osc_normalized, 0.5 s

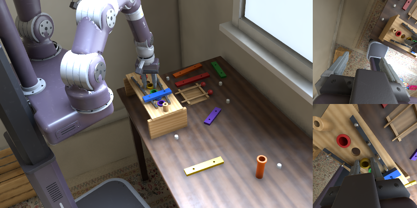R 409 39 856, 0 0 -100, 71 -70 0, 32. L 345 313 1063, 0 0 -100, 0 -100 0, 94. Base. Camera -196 -965 1743, 40 64 -65, 80 -60 -10

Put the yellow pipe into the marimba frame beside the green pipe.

[0.003, -0.001, -0.022, 0.000, 0.000, 0.000, 0.52, 0.000, 0.000, 0.000, 0.000, 0.000, 0.000, -1.00, 0.000, 0.000, 0.000]
